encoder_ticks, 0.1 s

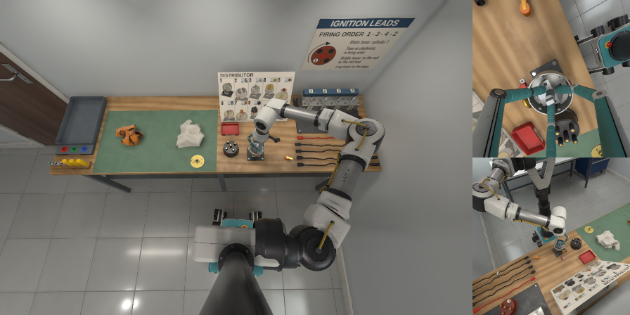R joints 97 34 -115 96 -87 67 114, 497 -86 906, 1 2 -100, -60 80 1, 22, tips 0 -17 199, 14 9 199, -17 9 199. Torso joints 422. Base. Camera 41 -3 1921, 36 3 -93, 6 -100 0
3148,2432,735,3141,1055,2805,3343,22,0,-17,199,14,9,199,-17,9,199,422,0,0,2048

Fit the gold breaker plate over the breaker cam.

3152,2433,736,3143,1057,2808,3343,25,0,-19,200,16,10,199,-17,9,199,422,0,0,2048
